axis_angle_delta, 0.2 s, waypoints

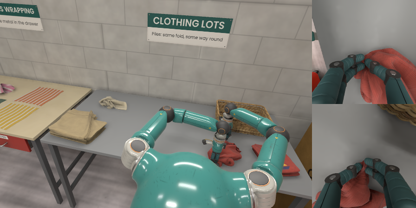R 619 -156 18, -1 0 -100, 50 -87 0, 4, tips 0 -13 145, 12 9 147, -12 8 147. L 411 -111 20, 1 0 -100, 100 2 1, 0, tips 0 10 146, 12 -7 147, -12 -5 147. Base. Camera -399 9 828, 82 24 -52, 31 -95 4

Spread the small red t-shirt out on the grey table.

right position: 0.0 -0.1 -0.3; rotation: -0.99 0.03 -0.13 0.2; gripper: 0.0; thumb: 0.0 0.5 0.0; index: 0.0 -0.5 0.0; middle: 0.0 -0.5 0.0
left position: 0.0 0.3 -0.3; rotation: 0.36 0.93 0.02 0.6; gripper: 0.1; thumb: 0.0 -0.6 0.0; index: 0.0 0.4 0.0; middle: 0.0 0.5 -0.1
base: 0.0 0.0 0.0
